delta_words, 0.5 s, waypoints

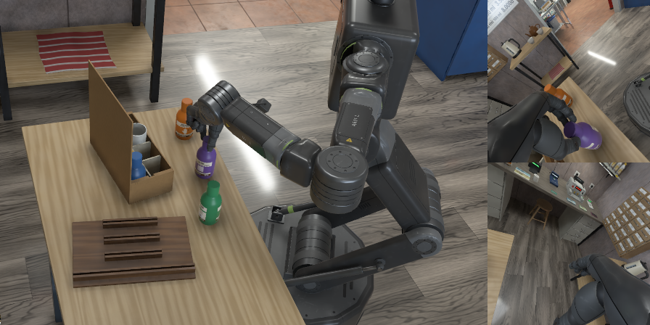R -68 735 1470, 0 100 0, -99 0 14, 96, tips 15 -12 123, 21 106 124, 4 106 125, -13 107 122, -28 104 102. L 63 1007 1145, 0 100 0, 21 0 -98, 23, tips 15 -26 125, 25 -63 126, 6 -64 126, -10 -40 66, -22 -39 60. Base. Camera 1117, 10 68 73, 99 -14 0

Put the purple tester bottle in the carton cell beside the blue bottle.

R right 0 L left 2 up 12 near 1 close 17t501483494i498508497m500507496r500500495l502500495 B500500500
